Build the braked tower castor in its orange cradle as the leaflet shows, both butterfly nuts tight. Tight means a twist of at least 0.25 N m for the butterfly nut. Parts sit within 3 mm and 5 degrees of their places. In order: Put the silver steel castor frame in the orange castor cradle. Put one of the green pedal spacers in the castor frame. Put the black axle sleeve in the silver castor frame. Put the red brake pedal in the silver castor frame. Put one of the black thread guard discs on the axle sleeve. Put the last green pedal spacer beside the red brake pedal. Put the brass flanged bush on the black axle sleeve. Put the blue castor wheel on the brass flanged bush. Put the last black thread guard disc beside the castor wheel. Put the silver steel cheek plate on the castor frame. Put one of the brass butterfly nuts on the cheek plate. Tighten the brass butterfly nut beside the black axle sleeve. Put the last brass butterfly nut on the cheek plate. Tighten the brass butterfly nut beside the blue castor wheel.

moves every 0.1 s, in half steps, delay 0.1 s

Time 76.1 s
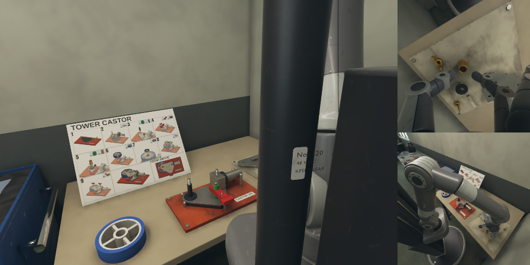C518 R598585442495600500400495503034t500471676i530624657m500528678r470625657e570463365

R500532500
R500536500
R500532500
R500526500
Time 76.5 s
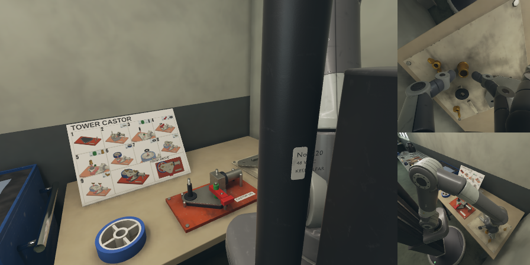C518 R598592442495600500400495503034t500471676i530624657m500528678r470625657e570465369

R500518500
R500510500
hold
hold
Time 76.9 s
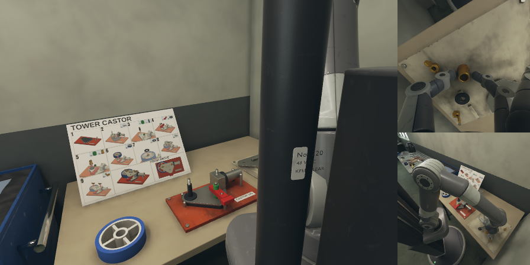C518 R598595442495600500400495503034t500471676i530624657m500528678r470625657e571465371

hold
Rt500504500m500495500
hold
Rt500504500m500495500
Rt500504500m500495500
Rt500504500m500495500
